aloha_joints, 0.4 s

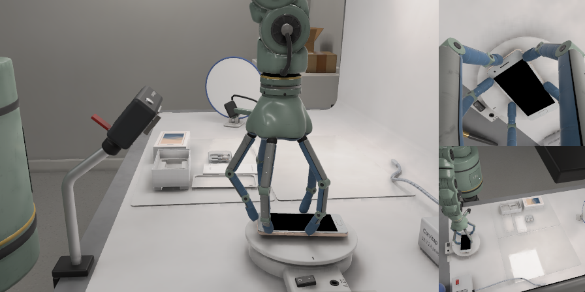R joints 47 21 3 18 -4 15 1, 363 -406 65, -1 1 -100, 63 -77 -1, 89, tips 0 -31 188, 35 -11 191, 36 49 192, -35 49 192, -34 -11 191. Torso joints 173. Camera -144 -754 368, 70 65 -29, 67 -74 -1
[0.825, 0.372, 0.052, 0.310, -0.066, 0.265, 0.012, 0.49, 0.000, -0.031, 0.188, 0.035, -0.011, 0.191, 0.036, 0.049, 0.192, -0.035, 0.049, 0.192, -0.034, -0.011, 0.191, 0.173]

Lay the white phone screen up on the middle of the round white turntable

[0.827, 0.376, 0.052, 0.311, -0.070, 0.256, 0.011, 0.41, 0.000, -0.031, 0.188, 0.015, -0.005, 0.186, 0.022, 0.031, 0.190, -0.022, 0.030, 0.189, -0.015, -0.005, 0.186, 0.173]
